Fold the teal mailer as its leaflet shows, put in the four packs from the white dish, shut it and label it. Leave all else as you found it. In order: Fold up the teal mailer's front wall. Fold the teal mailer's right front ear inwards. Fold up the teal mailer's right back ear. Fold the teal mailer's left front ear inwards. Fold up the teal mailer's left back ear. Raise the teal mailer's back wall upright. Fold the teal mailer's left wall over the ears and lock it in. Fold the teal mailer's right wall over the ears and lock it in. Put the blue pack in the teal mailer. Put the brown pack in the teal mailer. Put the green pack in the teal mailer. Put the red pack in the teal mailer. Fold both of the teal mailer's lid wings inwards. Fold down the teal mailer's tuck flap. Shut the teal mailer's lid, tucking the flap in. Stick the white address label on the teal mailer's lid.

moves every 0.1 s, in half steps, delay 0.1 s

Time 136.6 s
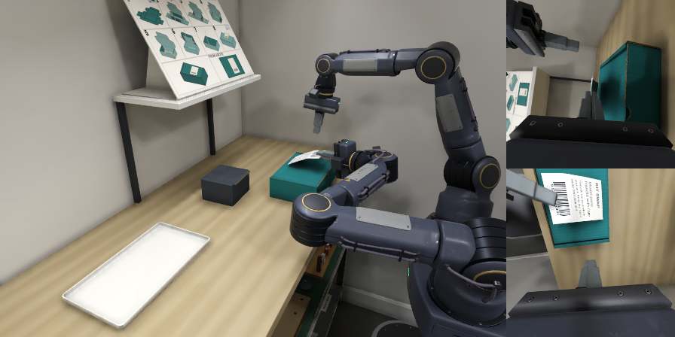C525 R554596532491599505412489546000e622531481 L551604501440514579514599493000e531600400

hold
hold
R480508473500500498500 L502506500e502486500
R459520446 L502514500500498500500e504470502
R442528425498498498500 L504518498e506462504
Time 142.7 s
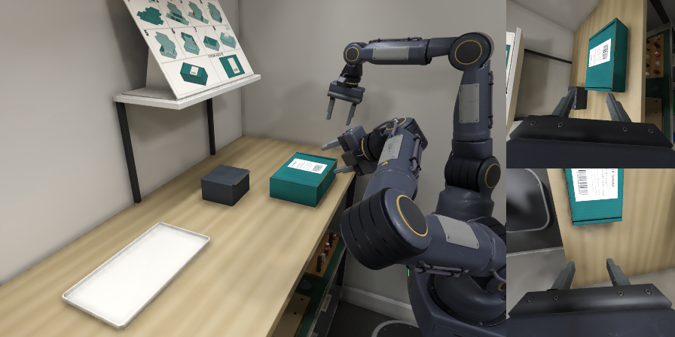C525 R574587538485599508412483545059e644524484 L550591459452550572549583475060e544569347

hold
R500498498
hold
hold
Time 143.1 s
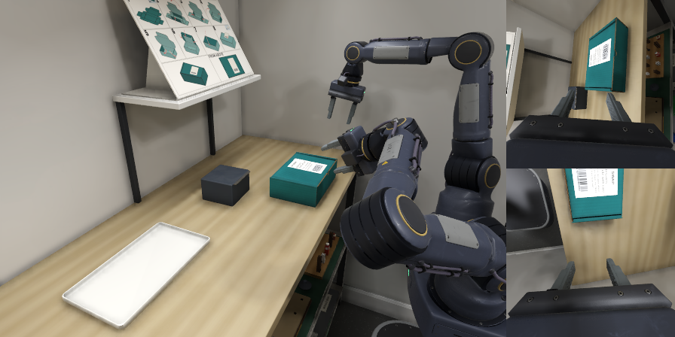C525 R574587538485599508412483545059e644525484 L550591459452550572549583475060e544569347

hold
hold
hold
hold
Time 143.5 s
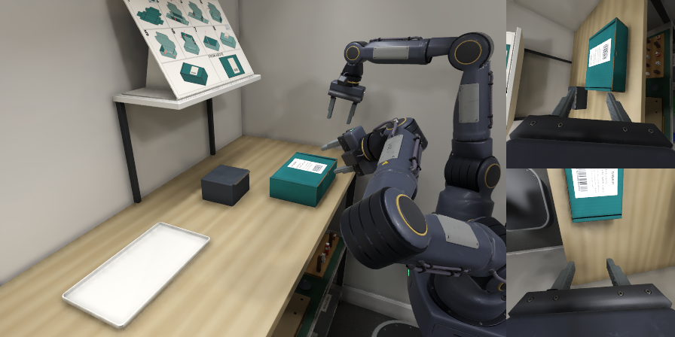C525 R574587538485599508412483545059e644525484 L550591459452550572549583475060e544569347

hold
hold
hold
hold
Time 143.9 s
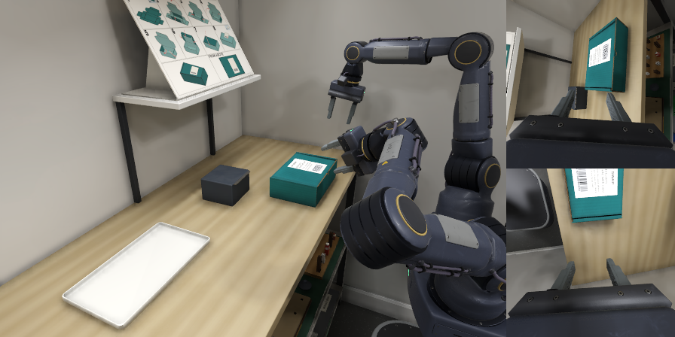C525 R574587538485599508412483545059e644525484 L550591459452550572549583475060e544569347

done
